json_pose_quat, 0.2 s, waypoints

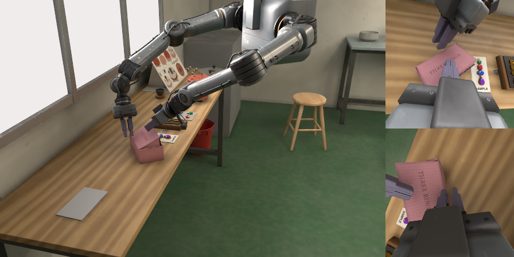R 663 -27 97, 1 50 -87, 100 -2 0, 15. L 580 0 126, 55 -51 -66, -68 -73 0, 0. Base. Camera 916 1377 767, -33 -85 -42, -93 37 -1
{"right": {"position": [0.663, -0.027, 0.097], "rotation": [0.179, -0.691, -0.676, -0.184], "gripper": 0.015}, "left": {"position": [0.580, 0.000, 0.126], "rotation": [0.152, 0.847, -0.335, 0.384], "gripper": 0.000}, "base": [0.000, 0.000, 0.000]}

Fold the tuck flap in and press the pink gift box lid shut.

{"right": {"position": [0.662, -0.054, 0.126], "rotation": [0.183, -0.691, -0.675, -0.182], "gripper": 0.055}, "left": {"position": [0.582, -0.002, 0.111], "rotation": [0.140, 0.861, -0.340, 0.350], "gripper": 0.005}}
